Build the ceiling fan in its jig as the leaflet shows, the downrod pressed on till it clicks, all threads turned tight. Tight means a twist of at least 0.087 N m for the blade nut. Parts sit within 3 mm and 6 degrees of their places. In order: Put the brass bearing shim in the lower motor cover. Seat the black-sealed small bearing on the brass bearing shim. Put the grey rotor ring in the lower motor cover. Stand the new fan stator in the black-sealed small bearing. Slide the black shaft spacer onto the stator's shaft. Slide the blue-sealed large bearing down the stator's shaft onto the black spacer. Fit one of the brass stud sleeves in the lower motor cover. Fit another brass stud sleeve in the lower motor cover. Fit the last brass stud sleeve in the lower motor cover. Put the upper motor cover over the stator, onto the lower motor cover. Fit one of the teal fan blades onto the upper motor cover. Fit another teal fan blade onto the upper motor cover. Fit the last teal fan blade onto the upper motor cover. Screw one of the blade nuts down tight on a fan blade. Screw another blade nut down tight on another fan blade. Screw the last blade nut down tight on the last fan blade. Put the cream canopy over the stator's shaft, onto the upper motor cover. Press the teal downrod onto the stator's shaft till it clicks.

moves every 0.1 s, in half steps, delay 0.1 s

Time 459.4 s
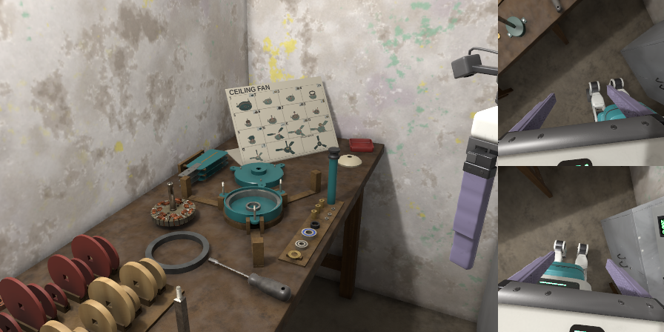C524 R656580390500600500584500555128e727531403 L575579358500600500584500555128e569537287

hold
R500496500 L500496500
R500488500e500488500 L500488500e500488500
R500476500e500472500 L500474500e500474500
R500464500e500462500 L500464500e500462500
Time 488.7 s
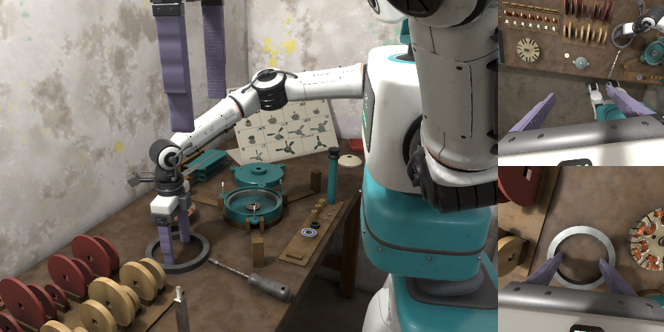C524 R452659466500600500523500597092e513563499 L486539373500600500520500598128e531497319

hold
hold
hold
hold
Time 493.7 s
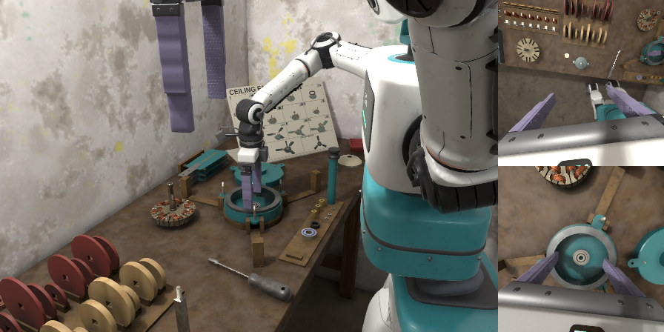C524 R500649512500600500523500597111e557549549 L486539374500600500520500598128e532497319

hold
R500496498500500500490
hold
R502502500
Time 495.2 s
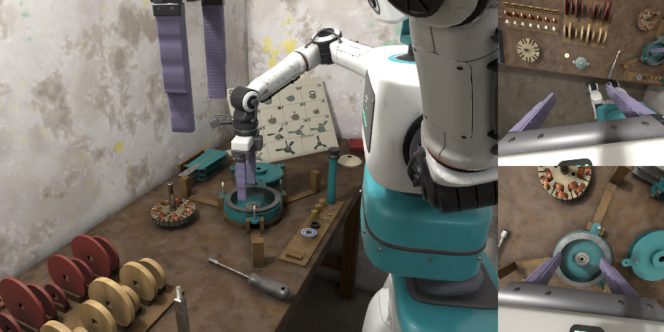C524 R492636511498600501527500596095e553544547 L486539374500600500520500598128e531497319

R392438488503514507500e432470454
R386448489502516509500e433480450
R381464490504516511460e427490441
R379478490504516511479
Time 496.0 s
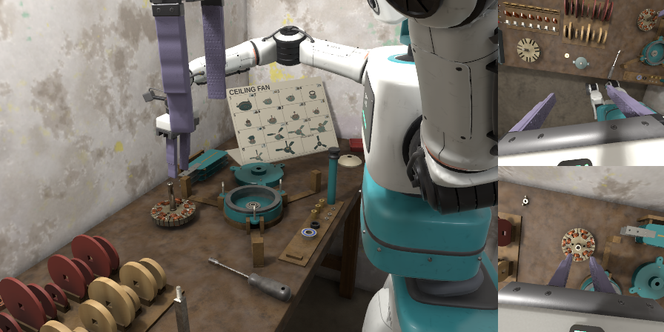C524 R446623507488599506546500589036e524543522 L486539373500600500520500598128e532497319

R491514504
hold
hold
R500500500
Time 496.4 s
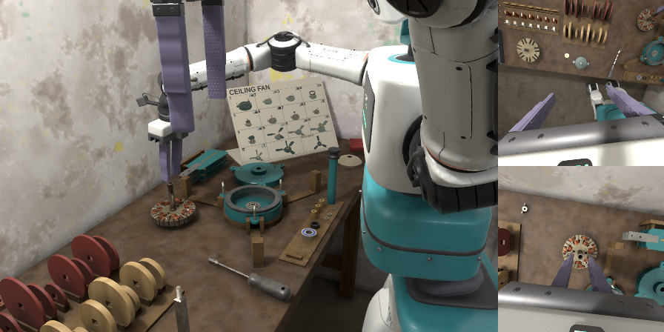C524 R444625507487599508547499588036e523544521 L486539373500600500520500598128e532497319

R500502500
R500510498
R498522498
R496538499
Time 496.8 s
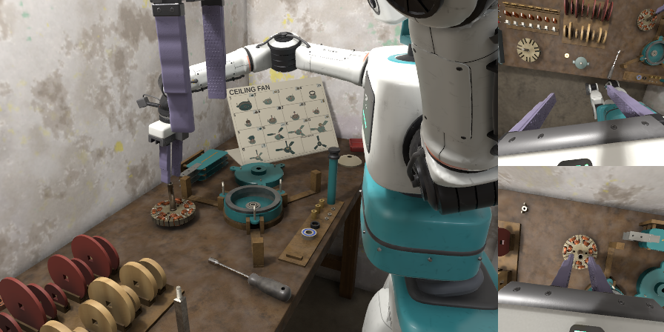C524 R443627507487599508547500588036e523545521 L486539373500600500520500598128e531497319

R496552501
R494556501
R493554503
R493542503
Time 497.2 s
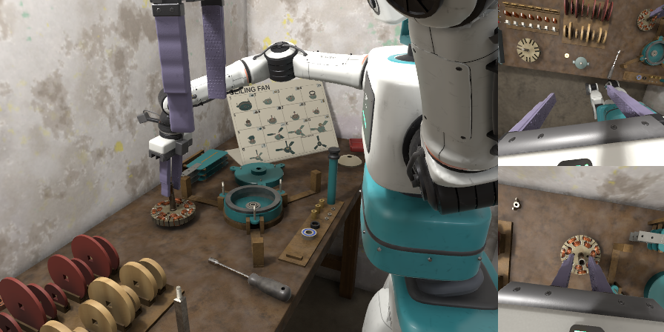C524 R442639507487599508547499588036e521552519 L486539373500600500520500598128e531497319

R495528503
R498514502
hold
hold
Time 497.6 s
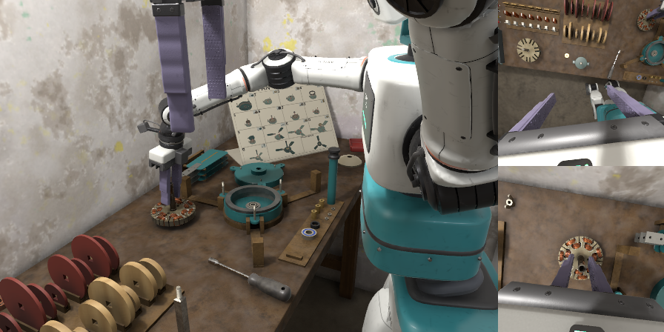C524 R442643507487599508547499588036e520555518 L486539373500600500520500598128e532497319

R500498500500500500464
hold
R500500500
hold
hold
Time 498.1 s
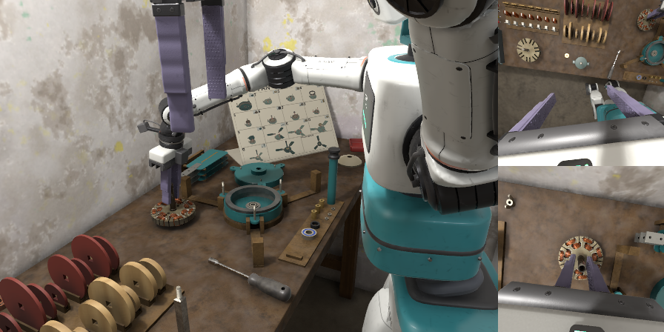C524 R442643508487599508547499588016e521555518 L486539374500600500520500598128e531497319

hold
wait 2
R500488498
R500470498
R500436500
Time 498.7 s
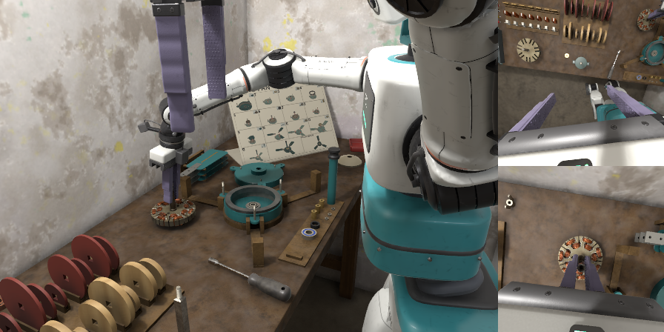C524 R442643508487599508547499588016e521554519 L486539374500600500520500598128e532497319

R504406499
R522406501e527442528
R547414502500500502500e541442546
R574432508e558450562
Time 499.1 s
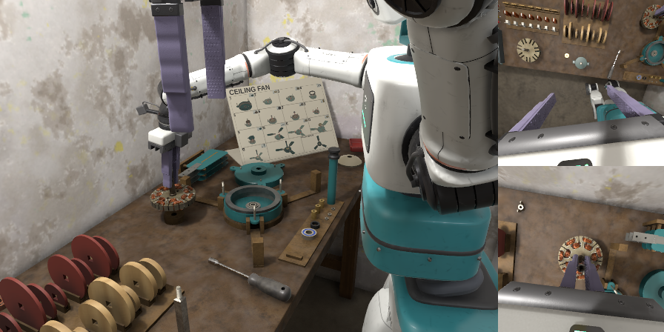C524 R445627508487599508547499588016e526543525 L486539373500600500520500598128e532497319

R594450509e571456567
R607466509e576470564
R605474509e577482558
R605488509e577492552
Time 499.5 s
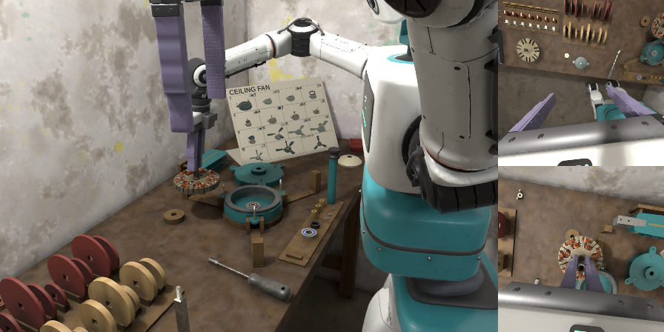C524 R466618510486599508547500588016e543536540 L486539374500600500520500598128e531497319

R605500507e578502548
R605512507e576514544
R597520507e572518536
R576532507e554518524
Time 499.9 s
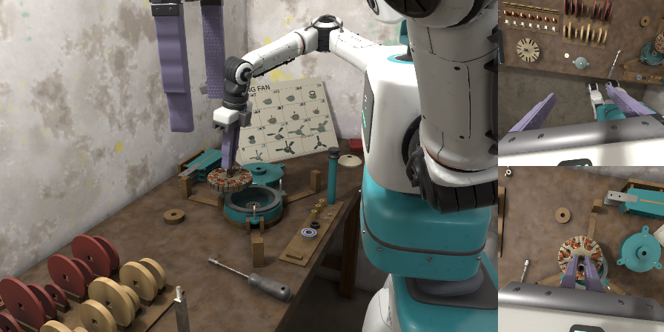C524 R489621512486599508547500588016e561539550 L486539374500600500520500598128e531497319

R553540503e535522516
R526536502e513518507
R510524500e498508500
R500508500e498500500
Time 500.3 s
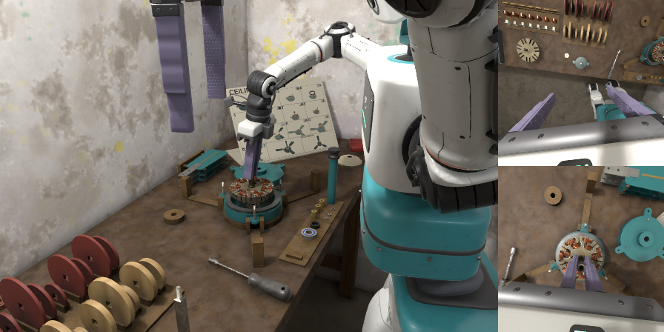C524 R499630512487599507547500588016e565543552 L486539374500600500520500598128e531497319

R500496498
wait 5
R500490498
hold
hold
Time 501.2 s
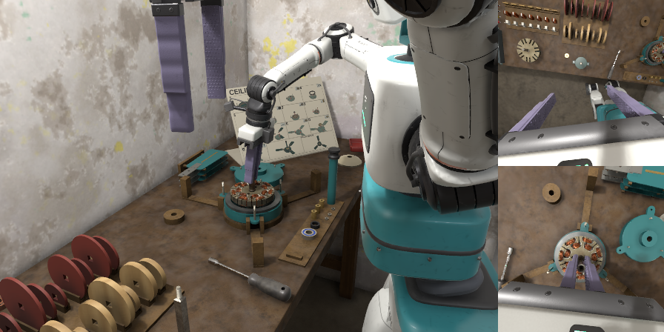C524 R499632512487599507547500588016e564543552 L486539374500600500520500598128e532497319

R502490498
hold
R502492498
R500496498
R502502498
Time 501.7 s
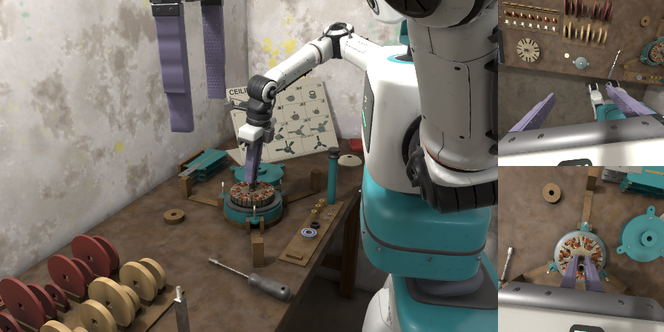C524 R499632512487599507547500588016e565543552 L486539374500600500520500598128e532497319

R504508499
R504510499
R502506498
R500498498
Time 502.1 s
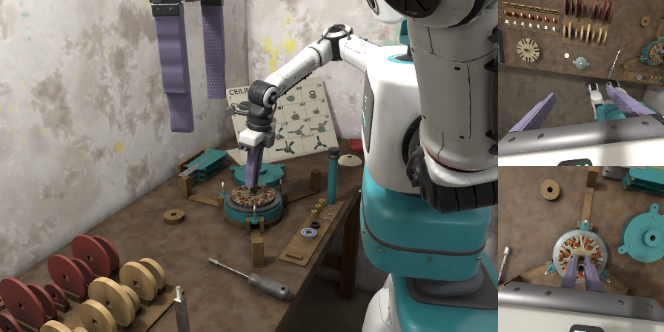C524 R499636512487599507547500588016e564544552 L486539374500600500520500598128e532497319

R500494498
hold
hold
R500494498
R500500498
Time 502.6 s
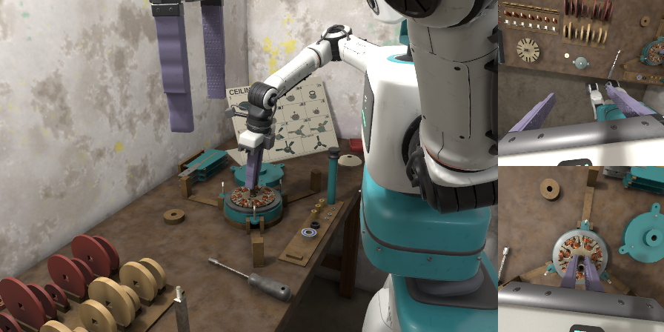C524 R499636512487599507547500588016e564544552 L486539374500600500520500598128e532497319

R500508498e500516502
R502516500
R502520500
R502516500
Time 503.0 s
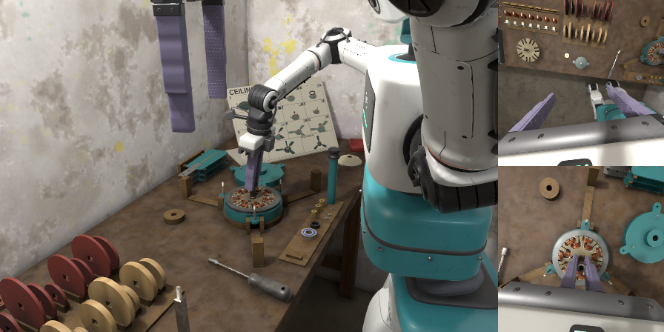C524 R499637512486599508547500588016e563546552 L486539373500600500520500598128e531497319

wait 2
R502514500
R502510500
R502506500
R502502498
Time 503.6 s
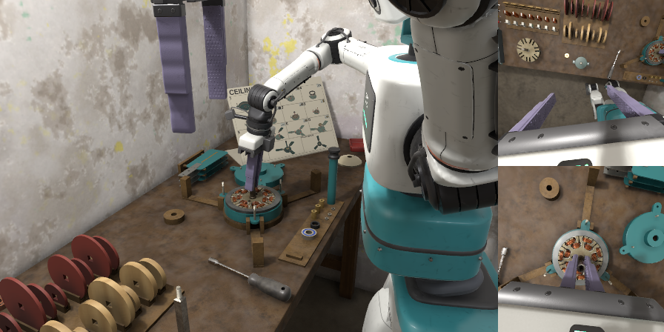C524 R499637512487599508547500588016e563547552 L486539373500600500520500598128e531497319

hold
hold
R500492500
hold
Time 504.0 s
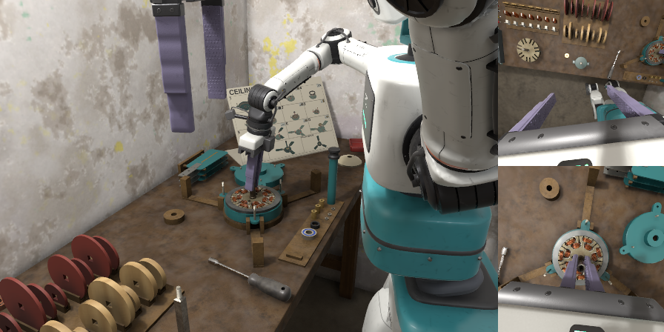C524 R499637512486599508547500588016e564547552 L486539373500600500520500598128e531497319

hold
hold
R502492498
hold
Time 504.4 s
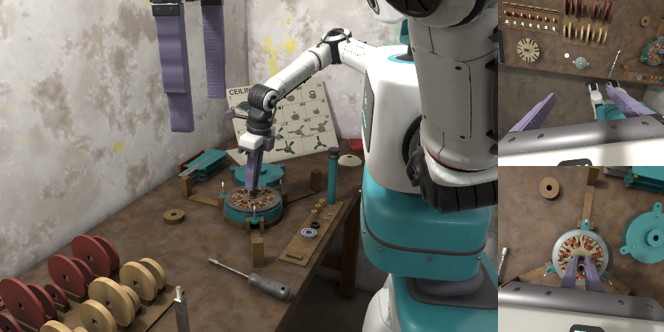C524 R499637512486599507547500588016e564547552 L486539374500600500520500598128e532497319

hold
hold
R500492500500500500520
R500500500
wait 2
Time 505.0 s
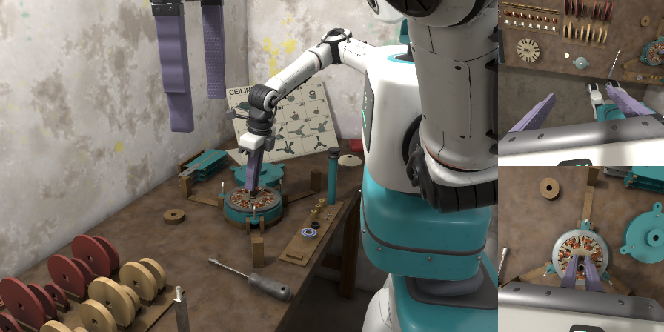C524 R499637512486599507547500588016e564547552 L486539374500600500520500598128e531497319

hold
hold
R500498500500500500500
hold
